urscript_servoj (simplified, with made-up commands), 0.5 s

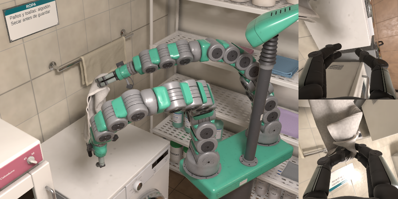R joints -75 10 2 15 -36 11 -36, 396 553 1275, 54 72 -43, -69 67 26, 0, tips 0 -3 141, 12 15 148, -12 14 148. L joints 67 4 22 19 -19 28 -81, 141 720 1087, 42 -1 -91, -91 4 -42, 33, tips 0 26 145, 12 -24 146, -12 -25 147. Camera -899 1138 2051, 71 -46 -53, -55 -84 0
right: servoj([-1.3019, 0.1751, 0.0319, 0.2561, -0.6358, 0.1904, -0.6238])
right: rq_move(255)
right: set_thumb([0.000, -0.003, 0.141])
right: set_index([0.012, 0.015, 0.148])
right: set_middle([-0.012, 0.014, 0.148])
left: servoj([1.1634, 0.0693, 0.3830, 0.3236, -0.3232, 0.4962, -1.4147])
left: rq_move(188)
left: set_thumb([0.000, 0.026, 0.145])
left: set_index([0.012, -0.024, 0.146])
left: set_middle([-0.012, -0.025, 0.147])

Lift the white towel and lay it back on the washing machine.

right: servoj([-1.3942, 0.2493, 0.0500, 0.1640, -0.5351, 0.2178, -0.7666])
right: set_thumb([0.000, 0.012, 0.133])
right: set_index([0.012, -0.006, 0.137])
right: set_middle([-0.012, -0.007, 0.137])
left: servoj([1.2630, 0.0826, 0.4055, 0.3119, -0.3268, 0.4876, -1.2326])
left: set_middle([-0.012, -0.025, 0.146])
